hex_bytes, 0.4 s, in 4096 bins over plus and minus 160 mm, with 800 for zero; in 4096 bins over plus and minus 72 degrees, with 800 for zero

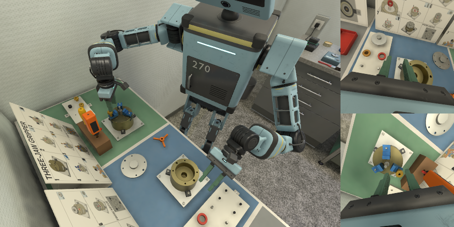R -240 594 590, 1 100 -1, -4 -1 -100, 42. L 164 620 243, -57 64 -51, -67 0 74, 32. Base. Camera 771, 4 73 68, 100 -5 0

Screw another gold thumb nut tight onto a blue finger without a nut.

3785538EF80A7F45509E2800800800800800800B69800800800
